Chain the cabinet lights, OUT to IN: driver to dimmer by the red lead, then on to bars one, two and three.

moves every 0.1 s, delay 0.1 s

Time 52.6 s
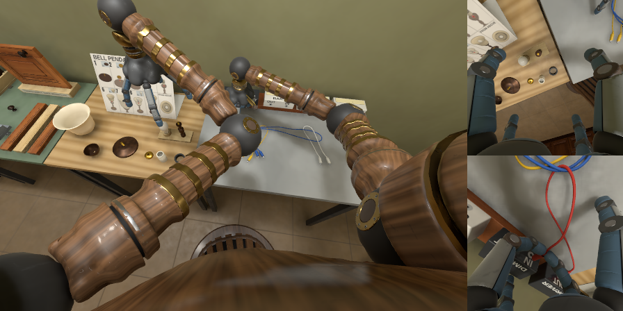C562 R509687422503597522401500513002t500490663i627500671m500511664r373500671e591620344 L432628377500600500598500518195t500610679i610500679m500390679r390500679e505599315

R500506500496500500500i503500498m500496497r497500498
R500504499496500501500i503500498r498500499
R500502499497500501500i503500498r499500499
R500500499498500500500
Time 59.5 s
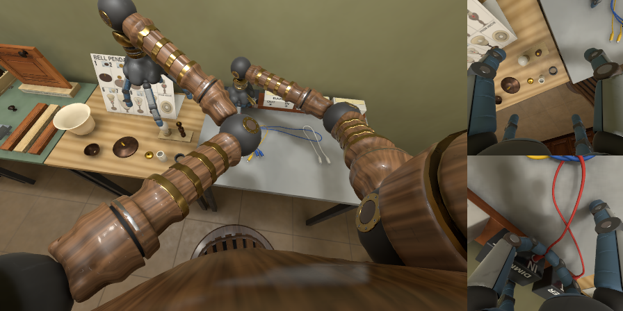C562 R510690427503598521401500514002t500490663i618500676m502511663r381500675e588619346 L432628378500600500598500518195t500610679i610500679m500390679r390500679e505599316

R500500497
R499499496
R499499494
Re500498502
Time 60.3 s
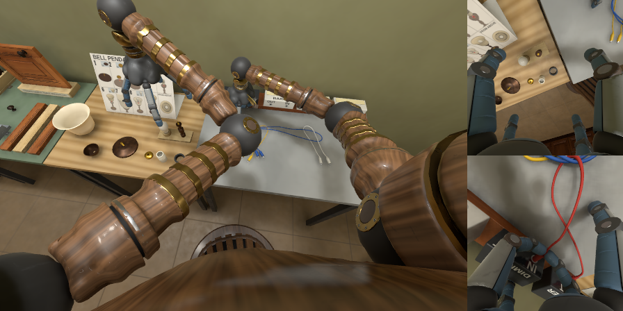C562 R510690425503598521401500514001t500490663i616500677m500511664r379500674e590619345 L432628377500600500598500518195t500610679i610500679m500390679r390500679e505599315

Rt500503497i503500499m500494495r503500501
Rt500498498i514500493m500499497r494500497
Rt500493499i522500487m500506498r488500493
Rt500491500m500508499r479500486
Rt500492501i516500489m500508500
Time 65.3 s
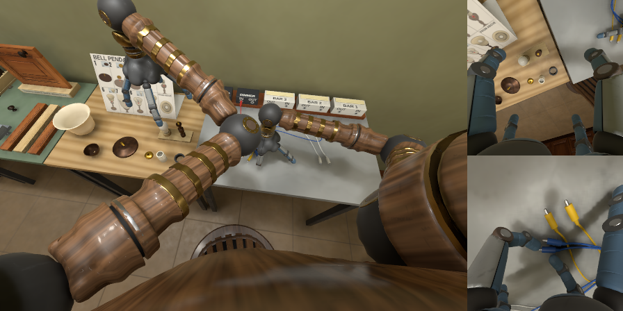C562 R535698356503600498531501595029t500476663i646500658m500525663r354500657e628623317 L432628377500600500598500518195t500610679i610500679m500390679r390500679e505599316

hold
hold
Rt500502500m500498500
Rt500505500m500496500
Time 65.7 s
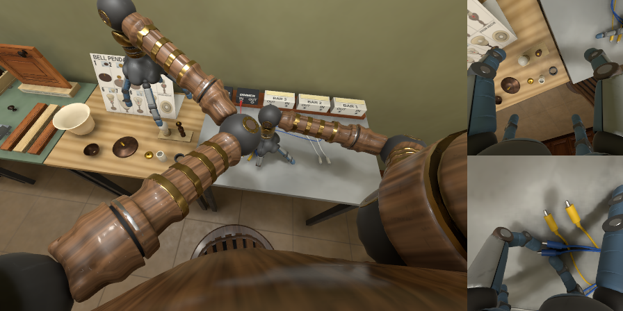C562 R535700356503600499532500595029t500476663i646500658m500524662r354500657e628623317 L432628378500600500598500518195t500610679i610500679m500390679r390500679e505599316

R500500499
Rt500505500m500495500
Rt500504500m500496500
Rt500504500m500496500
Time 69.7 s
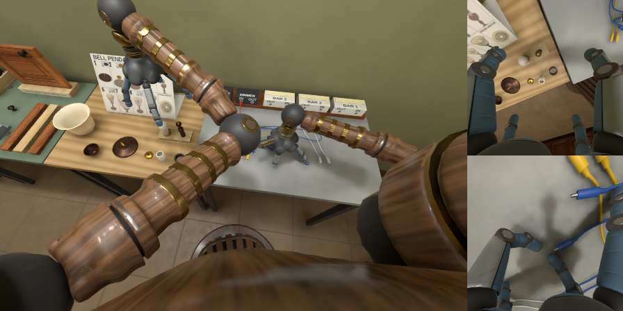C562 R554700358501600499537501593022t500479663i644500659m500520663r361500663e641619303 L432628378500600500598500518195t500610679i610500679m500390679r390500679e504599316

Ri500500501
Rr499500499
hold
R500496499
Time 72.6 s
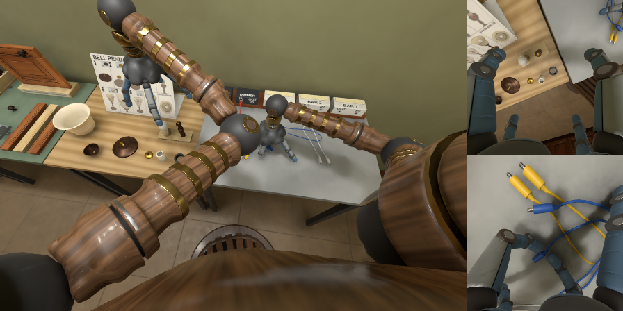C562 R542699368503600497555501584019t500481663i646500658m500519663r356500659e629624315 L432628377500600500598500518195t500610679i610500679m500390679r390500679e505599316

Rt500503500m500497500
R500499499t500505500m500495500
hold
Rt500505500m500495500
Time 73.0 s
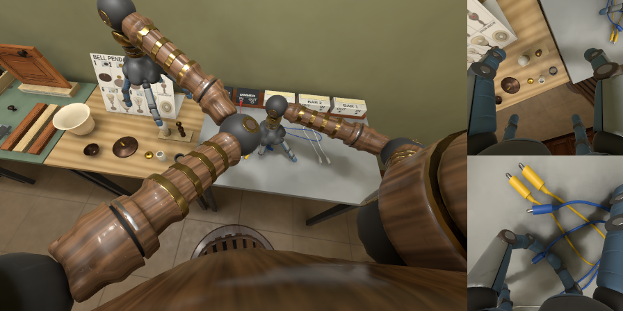C562 R542700368503600498555500584016t500482663i646500658m500518663r356500659e629624315 L432628377500600500598500518195t500610679i610500679m500390679r390500679e505599316

Rt500505500m500495500
Rt500505500m500495500
Rt500505500m500495500
Rt500502499i499500501m500497498r499500499
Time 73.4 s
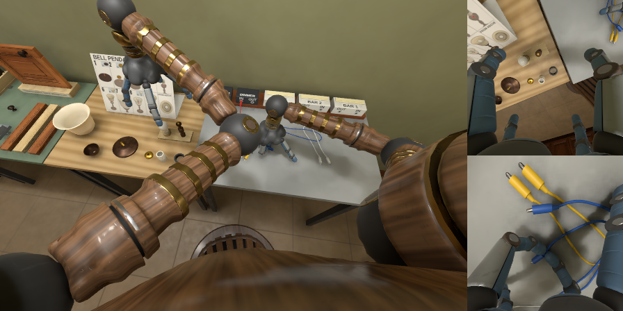C562 R542699368503600498555500584003t500489663i646500658m500512663r356500659e629624315 L432628377500600500598500518195t500610679i610500679m500390679r390500679e505599316

Rt500504496i496500504m500493495r502500501
Rt500506495i493500506m500490493r506500505
Ri492500507r509500507
Ri489500509r507500506
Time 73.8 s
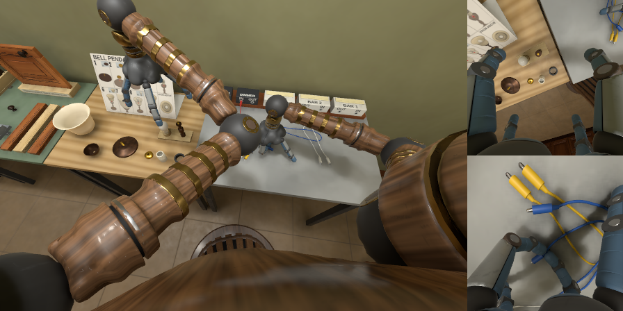C562 R542699368503600498555501584001t500490663i644500660m500511663r360500663e629624315 L432628378500600500598500518195t500610679i610500679m500390679r390500679e505599316

Ri489500509r505500504
Ri489500508r503500502
hold
hold
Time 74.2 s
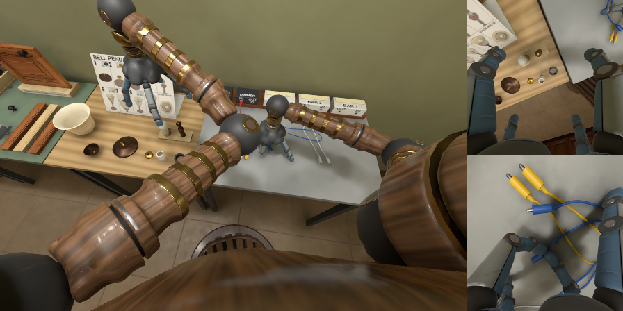C562 R542699368502600498554500584001t500490663i639500664m500511663r367500669e629624315 L432628378500600500598500518195t500610679i610500679m500390679r390500679e505599316

Rr504500502
R500499499
R500496499r505500503
R499493498i492500506r508500505
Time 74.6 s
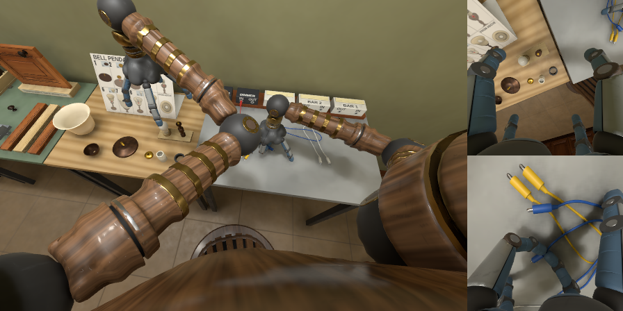C562 R542698368502600498554500584001t500490663i636500666m500511663r370500670e629624314 L432628378500600500598500518195t500610679i610500679m500390679r390500679e505599316

R499490498i492500505r508500504
R499486499i493500504r506500503
R499484499i497500502
R500485499i495500503r504500502e501492506
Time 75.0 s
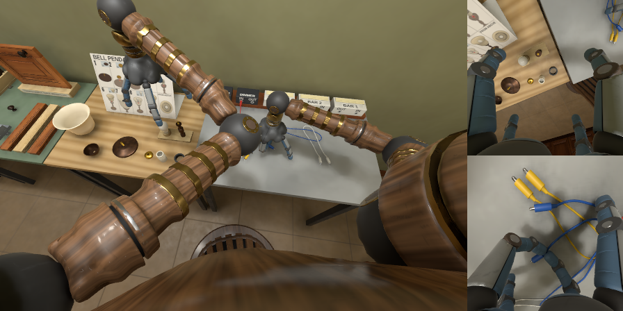C562 R542694368502600498555500584001t500490663i627500672m500511663r379500675e629623315 L432628377500600500598500518195t500610679i610500679m500390679r390500679e505599316

R500487499e501492506
R499492499i498500501r504500502
R499496499i499500500r503500501
R499498499i499500500
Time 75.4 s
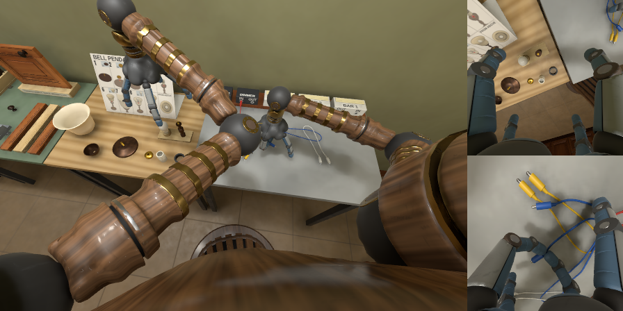C562 R542690368503600498555500584001t500490663i624500674m500511663r382500676e630620317 L432628377500600500598500518195t500610679i610500679m500390679r390500679e505599316

hold
Ri496500502r501500500
hold
R499498499i496500502m500492494
R499493500500496499500t500505497i497500501m500493495
R497487504500490499500
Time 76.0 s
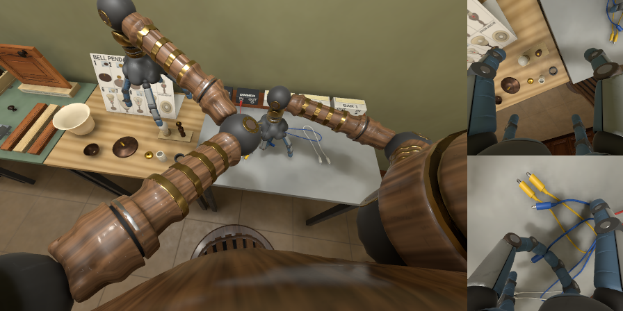C562 R542689368503600498554501584001t500490663i619500676m500511663r385500677e630620317 L432628377500600500598500518195t500610679i610500679m500390679r390500679e505599316

R493480515499479498500t500504497m500494496r498500499
R489477525499468497500i501500499r497500499
R485480533499459496500i503500499r495500498e481461542
R484486537500454496500i504500498r495500498e478460541
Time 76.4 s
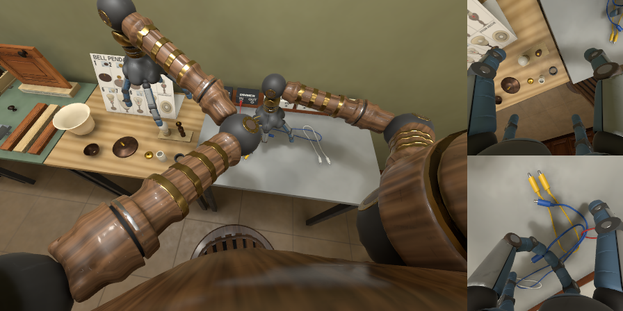C562 R539681376507600499519500598001t500490663i618500676m500511663r383500676e627611327 L432628378500600500598500518195t500610679i610500679m500390679r390500679e504599316

R483490538501453496500i504500498r496500498e478464535
R484493536502452496500i503500498m500495496r496500498e478470529
R485495536503452496500i503500498e480474523
R485497536504452496500t500503497i503500498r497500498e483477518
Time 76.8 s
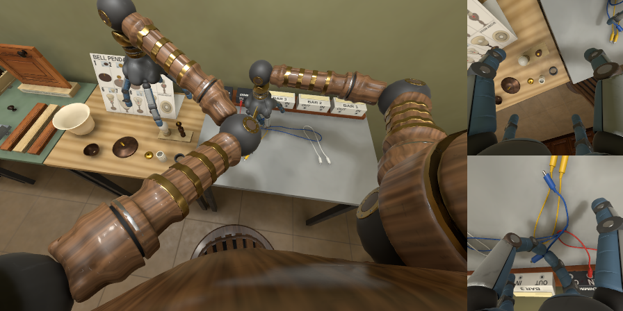C562 R532678393512599506449501586001t500490663i622500674m500511663r378500674e618595343 L432628377500600500598500518195t500610679i610500679m500390679r390500679e505599315

R486499537504454497500e485480515
R486500537504457498500i502500499r498500499e488485511
R488503536504463499500e490491508
R490507532504471500500e490497506
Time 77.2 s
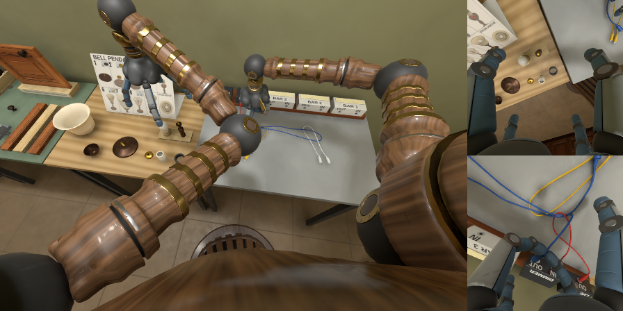C562 R526678410508598518406501535002t500490663i625500672m500511663r375500672e611586350 L432628377500600500598500518195t500610679i610500679m500390679r390500679e505599315

R493513522503483501500
R496516513502494501500
R499514505501499500500
R500509500
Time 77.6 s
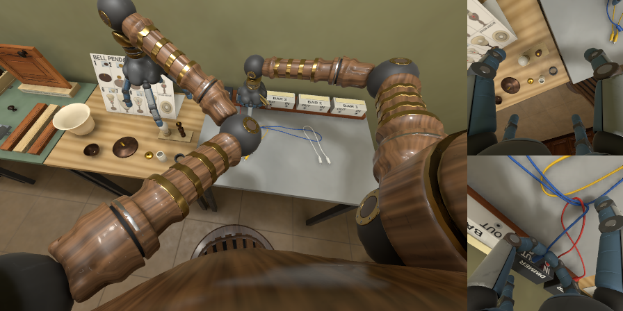C562 R523684419503598522401500514002t500490663i625500672m500511663r375500672e607587351 L432628377500600500598500518195t500610679i610500679m500390679r390500679e505599315

R499504498
hold
R499499499
hold
hold
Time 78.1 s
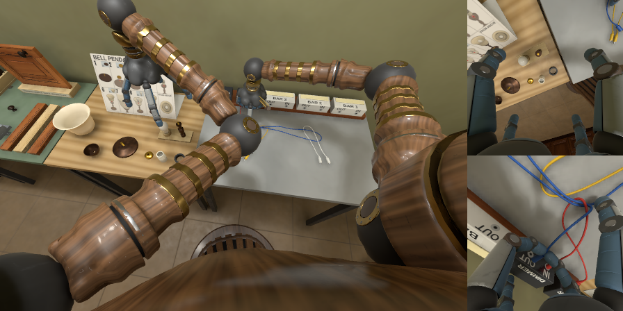C562 R523686420504597522401500514002t500490663i625500672m500511663r375500672e606588351 L432628377500600500598500518195t500610679i610500679m500390679r390500679e505599315

hold
R500501499500500501500t500503498i501500499m500495497r498500499
R501504500499500501500i503500499r497500498
R502506501497500501500i504500498r497500498
R502507500494500501500i504500498m500496497r497500498
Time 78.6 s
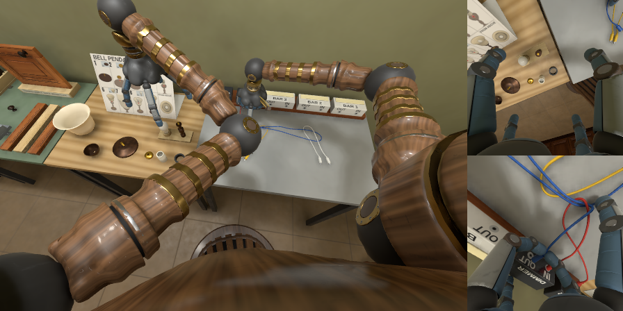C562 R523687420503598521401500514002t500490663i628500671m500511663r372500671e607589351 L432628377500600500598500518195t500610679i610500679m500390679r390500679e505599315

R502506499493500501500i503500498r498500499
R501505499493500501500r499500500
R500503499494500501500i503500498r501500501
Rm500496498
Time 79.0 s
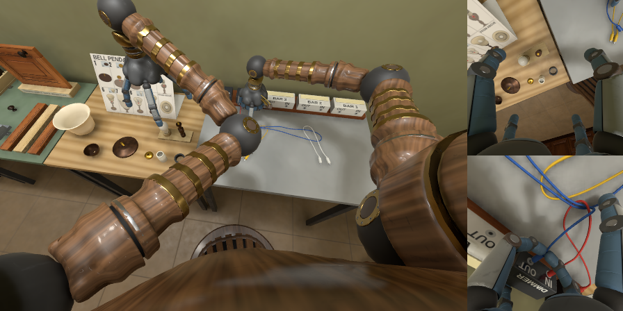C562 R524690420501599513401499514002t500490663i631500669m500511663r365500666e605591351 L432628377500600500598500518195t500610679i610500679m500390679r390500679e505599315

R500500498498500500500
R500501499t500503499r504500502
R500501500i501500499
R500501501r503500502
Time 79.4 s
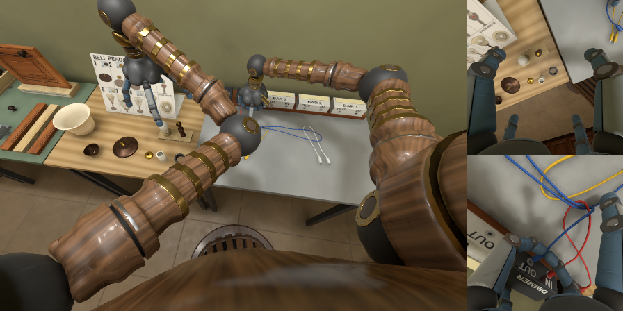C562 R524690420501599511401499514002t500490663i632500668m500512664r363500665e604591352 L432628377500600500598500518195t500610679i610500679m500390679r390500679e505599315

R500500502i501500499
R500499502e493498504
R500498502
R500498502
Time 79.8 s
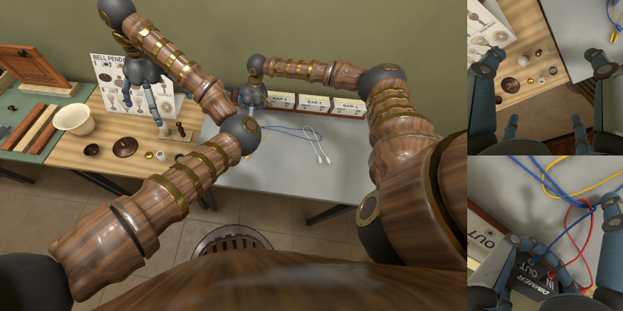C562 R525690421501600510401499514002t500490664i633500667m500512664r364500665e603591352 L432628377500600500598500518195t500610679i610500679m500390679r390500679e505599315

R500498502
hold
R500499502
hold
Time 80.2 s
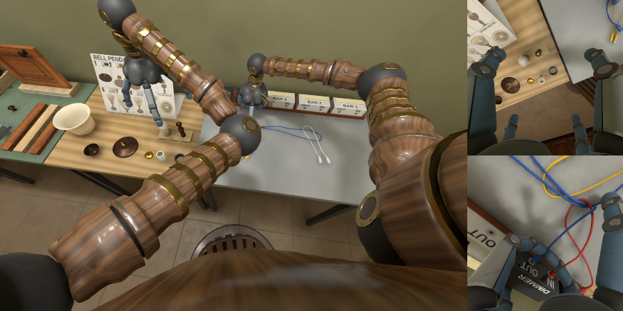C562 R525690422501600509401499514002t500490664i633500667m501512664r365500666e603591353 L432628377500600500598500518195t500610679i610500679m500390679r390500679e505599316

hold
R500498503502500500500t500503497m499494496
R500498504504500499500t500504496i496500503m499492494r506500504
R500498505505500499500t500505496i493500505r508500505
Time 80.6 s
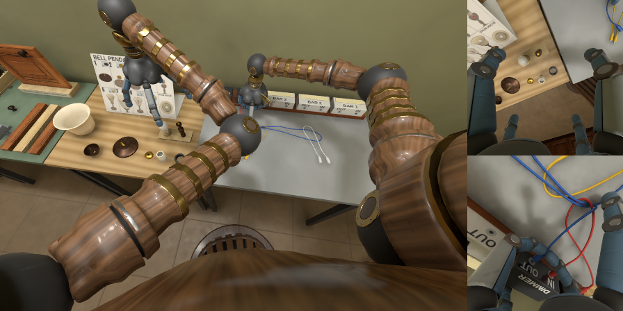C562 R525690422501599510401499514002t500490664i633500667m501512664r365500666e603591353 L432628377500600500598500518195t500610679i610500679m500390679r390500679e505599316

R500498505504500499500i492500505r508500505
R501497506503500500500i492500505r508500505
R501497507502500500500i492500505r508500505
R501497508i492500504r509500505
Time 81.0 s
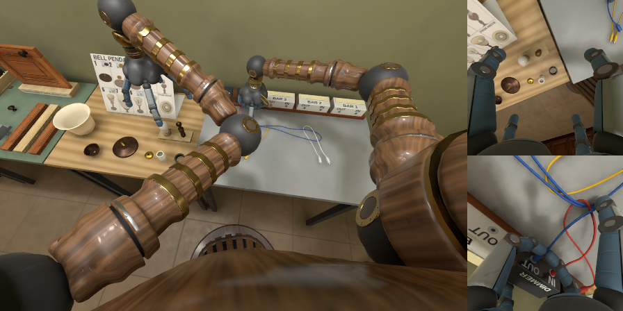C562 R525690424502599516401499514001t500490663i625500672m502511663r374500672e604590353 L432628378500600500598500518195t500610679i610500679m500390679r390500679e505599316

hold
R500499505
R500500505i496500502r505500502
R500501505
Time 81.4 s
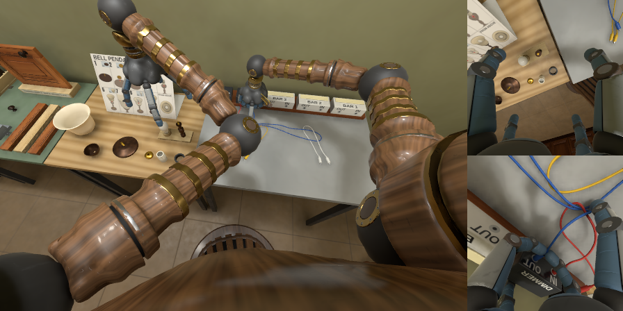C562 R525690425502599516401500514001t500490663i619500675m502511663r379500675e603590353 L432628378500600500598500518195t500610679i610500679m500390679r390500679e505599316

R500501504
R500500501
R499498498
R499498496
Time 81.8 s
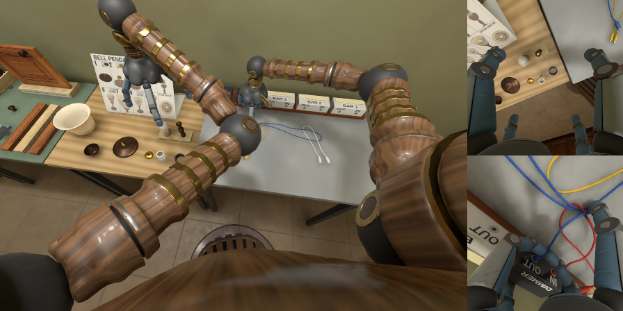C562 R525690424502599517401499514001t500490663i617500677m501511663r379500674e604591353 L432628378500600500598500518195t500610679i610500679m500390679r390500679e505599316

R498498495
R498498495
hold
hold
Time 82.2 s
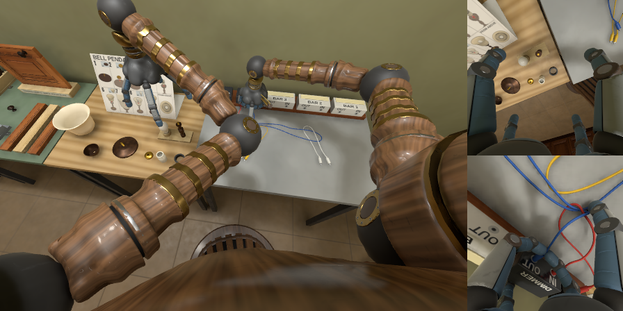C562 R525690423502599516401499514001t500490663i617500677m500511663r379500674e604591351 L432628377500600500598500518195t500610679i610500679m500390679r390500679e505599315

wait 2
Rt500504497
Rt500501497i507500496m500496496r498500499
Rt500495499i517500490m500503498r485500491
Rt500491500i521500487m500508500r486500492
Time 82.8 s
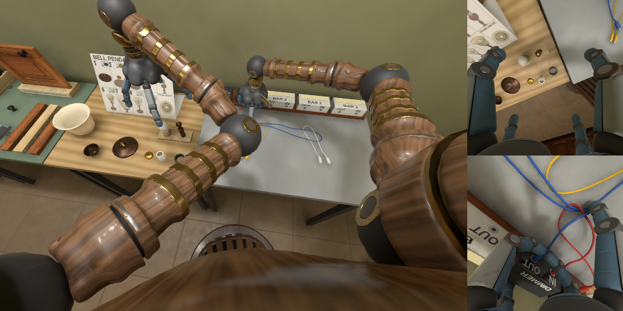C562 R525690423502599516401499514001t500490663i617500677m500511663r378500674e604591351 L432628377500600500598500518195t500610679i610500679m500390679r390500679e505599315

Rt500491501i521500486m501509501r480500486
Ri516500488
Rt500498500m500503500
hold
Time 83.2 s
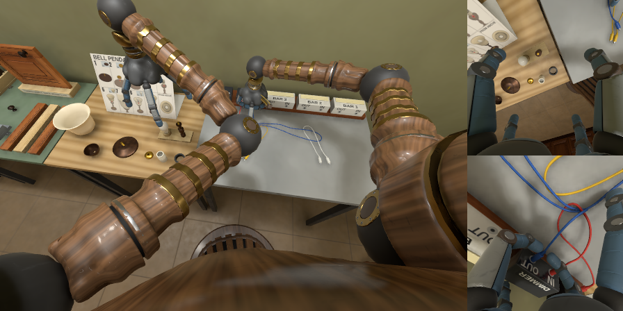C562 R525690423502599516401499514017t500481663i639500663m500518663r361500663e604591352 L432628377500600500598500518195t500610679i610500679m500390679r390500679e505599315

hold
Rr499500499
R500498499
R500496499
R499493498
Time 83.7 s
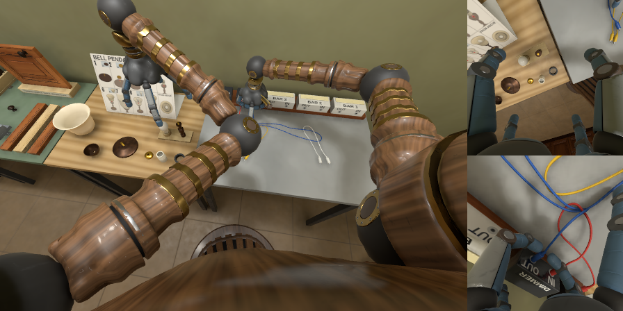C562 R525690423502599516401499514019t500481663i646500658m500520663r355500658e604591352 L432628377500600500598500518195t500610679i610500679m500390679r390500679e505599315

R499488497
R499482496e502489502
R498476493
R497473491500501500500
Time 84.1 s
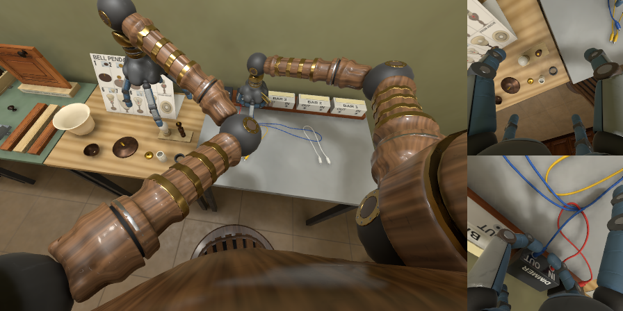C562 R525685422502599516401499514019t500481663i646500658m500520663r354500658e606588352 L432628377500600500598500518195t500610679i610500679m500390679r390500679e505599315

R497478487500508500500
R497484483499516500500
R497488475498527500500e499510498
R497490468497536501500e499515497
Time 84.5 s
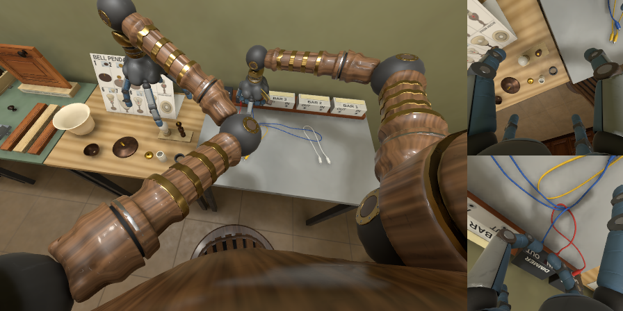C562 R524676417503599516403499526019t500481663i646500658m500520663r354500657e608584352 L432628377500600500598500518195t500610679i610500679m500390679r390500679e505599315

R496493465497541501500e498516497
R496496466498544501500e497517497
R496499467498545502500e499519495
R498501468498544502500e500522493
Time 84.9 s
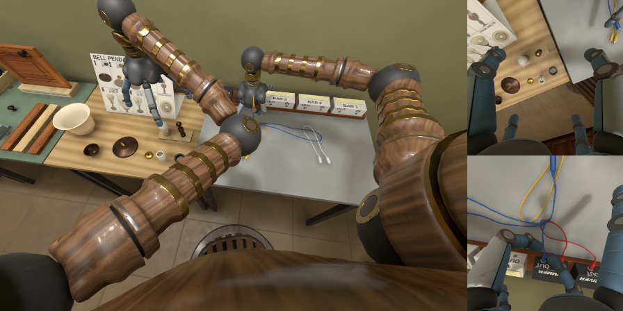C562 R523673403509599509435499576019t500481663i646500658m500520663r354500657e609590349 L432628377500600500598500518195t500610679i610500679m500390679r390500679e505599315

R499502469498544502500e502524490
R498503469499545503500e502527488
R498504469499546503500e504529485
R498505468499546502500e505531483
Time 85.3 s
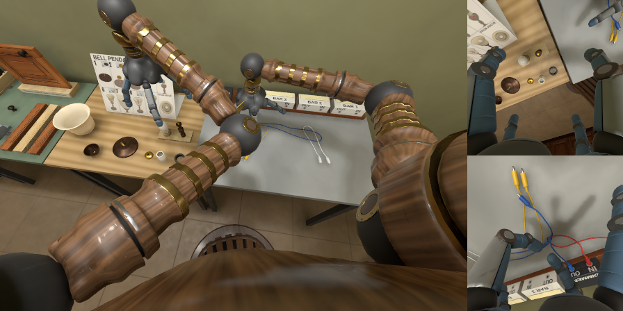C562 R522674390508600501498499600019t500481663i646500658m500520663r354500657e611601345 L432628377500600500598500518195t500610679i610500679m500390679r390500679e505599315

R498506468500546502500e504533480
R498508467501546502500e505536476
R498510466502546502500e503537473
R498512466502545501500e502535472
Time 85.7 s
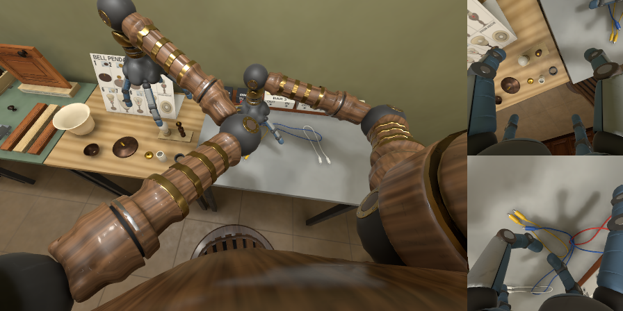C562 R522677376503600498563500578019t500481663i646500658m500520663r354500657e614615335 L432628377500600500598500518195t500610679i610500679m500390679r390500679e505599315

R498514468502540501500e502527476
R498515472501533501500e501524478
R498513481501523500500e499520482
R498511489500514500500e497514489
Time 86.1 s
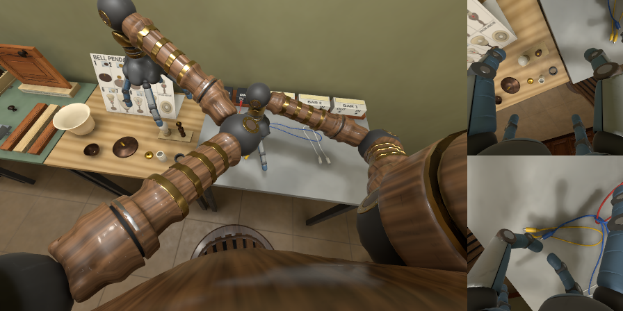C562 R521683363500600500596500527019t500481663i646500658m500520663r354500657e616629324 L432628377500600500598500518195t500610679i610500679m500390679r390500679e505599316

R499506495500506500500e498506495
hold
hold
hold
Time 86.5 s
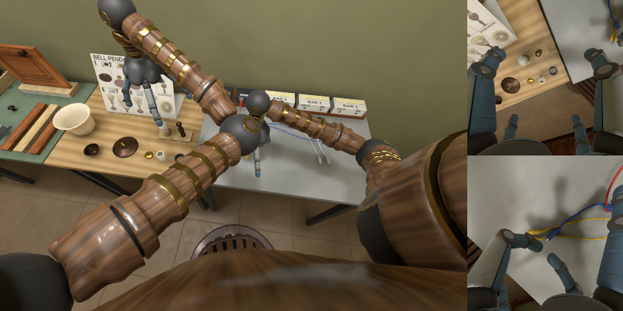C562 R521686360500600500599500515019t500481663i646500658m500520663r354500657e615633320 L432628378500600500598500518195t500610679i610500679m500390679r390500679e505599316

hold
R500502505500501500500t500501499m500499499
R500505512499503499500t500503498i496500503m500496497r504500504
R500509518498505499500t500501500i500501500m500499500r500500501
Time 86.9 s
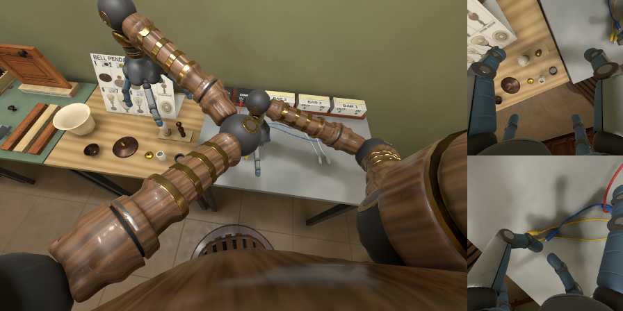C562 R521687362500600500599500514018t500481662i646500658m500519662r354500657e615633320 L432628378500600500598500518195t500610679i610500679m500390679r390500679e505599316

R500513520498507500500t500502499i498500502m500497499r503500503
R500517516499506500500t500503498i495500504m500495497r505500504e494503503
R500518509500504500500t500499501i501500499m500501501r499500498e496503501
R500515504r497500497
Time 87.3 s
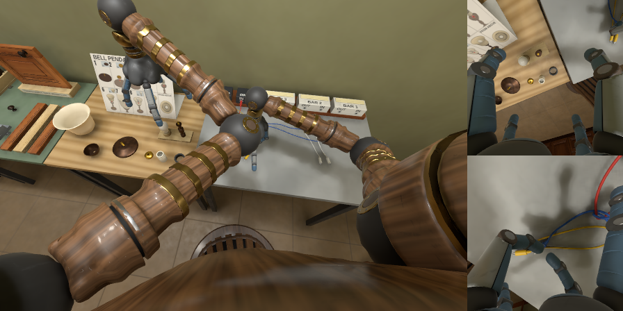C562 R522693369501600496600499505011t500484661i642500661m500515660r359500662e612633322 L432628377500600500598500518195t500610679i610500679m500390679r390500679e505599315

R500512501i505500496
R499509499500500500500
R499505499
R499502500
